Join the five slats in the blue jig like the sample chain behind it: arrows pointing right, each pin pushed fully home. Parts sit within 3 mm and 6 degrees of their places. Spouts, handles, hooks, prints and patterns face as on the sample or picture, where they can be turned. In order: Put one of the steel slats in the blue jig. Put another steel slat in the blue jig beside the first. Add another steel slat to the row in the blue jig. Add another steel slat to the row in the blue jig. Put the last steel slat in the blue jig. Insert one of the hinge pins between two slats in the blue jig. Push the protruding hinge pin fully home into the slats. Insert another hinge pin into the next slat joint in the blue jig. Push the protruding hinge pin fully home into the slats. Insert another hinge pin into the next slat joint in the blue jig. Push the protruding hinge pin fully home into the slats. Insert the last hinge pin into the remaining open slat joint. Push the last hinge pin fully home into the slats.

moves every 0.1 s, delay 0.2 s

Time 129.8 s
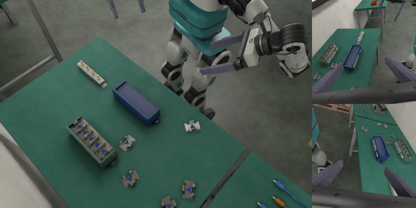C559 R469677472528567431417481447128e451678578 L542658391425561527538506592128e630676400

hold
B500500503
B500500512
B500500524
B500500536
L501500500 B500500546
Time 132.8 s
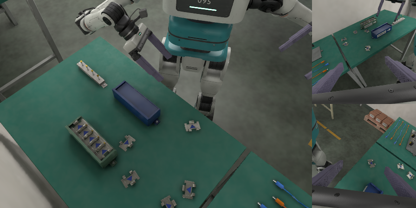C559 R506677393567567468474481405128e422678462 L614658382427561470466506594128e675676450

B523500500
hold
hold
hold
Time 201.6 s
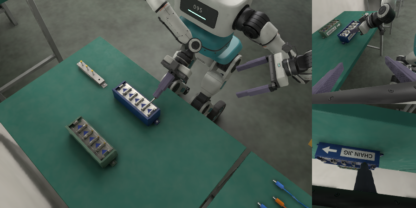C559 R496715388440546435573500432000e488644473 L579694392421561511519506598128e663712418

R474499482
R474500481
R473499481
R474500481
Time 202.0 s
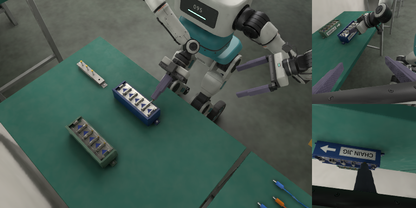C559 R493715385440547435573500432000e487644473 L579694392421561511519506598128e663712418

R474500481
R475501483
R475502485
R477502488
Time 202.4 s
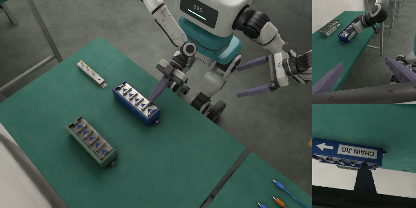C559 R490715382440547435573500432000e486645472 L579694392421561511519506598128e663712418

hold
hold
R492500497
R503495505497503502500
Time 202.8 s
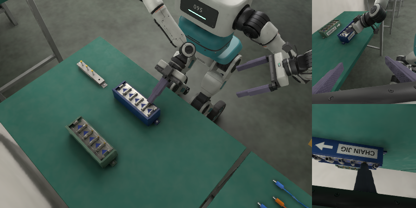C559 R489715381440547435574500432000e486646473 L579694392421561511519506598128e663712418

R502487509492507494500
R495479512486511484500
R479477516481516476500
R467480520478519471540
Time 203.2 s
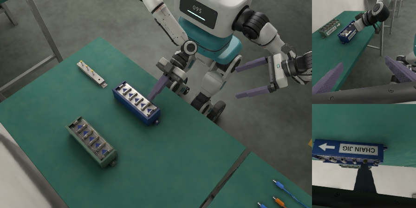C559 R489711384438545436568489427000e486644473 L578694392422561512519506598128e663712417

R463485524476521469500
R462489525476522468500
R461493526477523469500
R460495526477524469500
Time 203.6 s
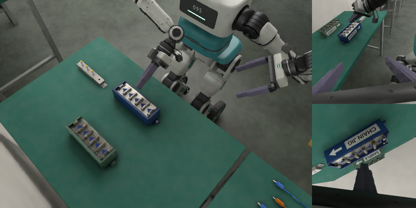C559 R478704392440550437536447424000e469643485 L578694392422561511519506598128e663712418

R460498526477525470500
R460499526478525470500
R460501526478526470500
R460502526479527470500
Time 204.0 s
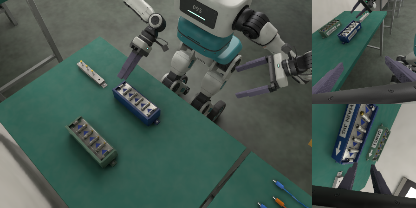C559 R460701403443556439479419446040e452651502 L578694392421561511519506598128e663712418

R461505525479527471500e484519537
R461506525479527472500
R461509526480528472500
R462513525480529472500
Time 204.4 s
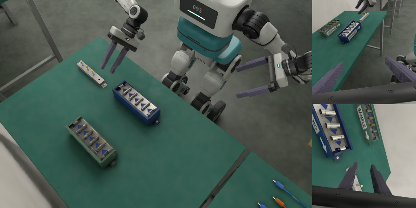C559 R441703416447562443426433497040e443660519 L578694392421561511519506598128e663712418

R466516522480530472500
R472519518481529474500
R482519511485524478500e499512513
R491517506489519484500
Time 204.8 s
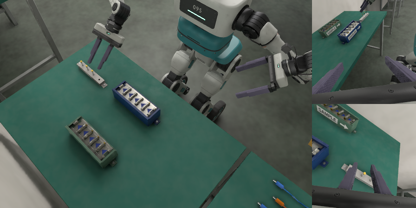C559 R425708426450567446416476548040e439669534 L578694392422561511519506598128e663712418

R497510502494511491500
hold
hold
hold
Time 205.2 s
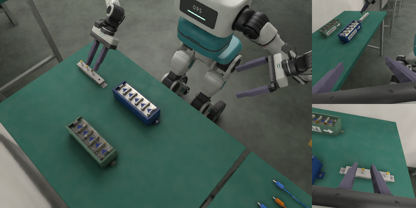C559 R422715429452570448427500568040e439674537 L578694392422561511519506598128e663712417

R501505500500499501482
R501511500
R500514500500500500500
R500513500
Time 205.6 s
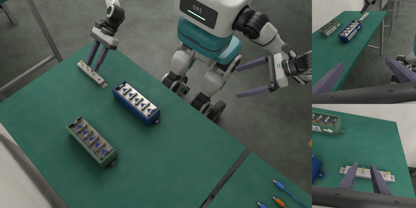C559 R422716429451570447426500567039e439674537 L578694392422561511519506598128e663712417

R500510500
R500506500
R500503500
hold
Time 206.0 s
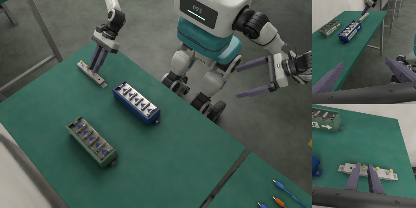C559 R422721429451570447426500568022e439677538 L578694392422561511519506598128e663712417

R500500500500500500478
hold
hold
hold
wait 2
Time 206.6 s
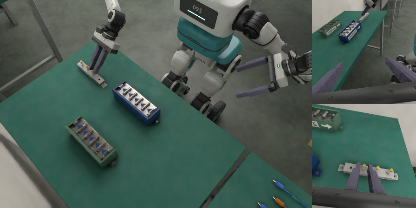C559 R422721429451570447426500568011e439677538 L578694392422561511519506598128e663712417

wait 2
R500495500
R500489500
R500482500
R501477499501499501500
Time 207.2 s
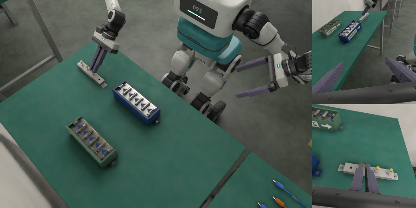C559 R422721429451570447426500568008e439677538 L578694392422561511519506598128e663712417

R509478497506492506500
R518483494513483511500
R529487490518476517500e502480482
R536490487521471520500
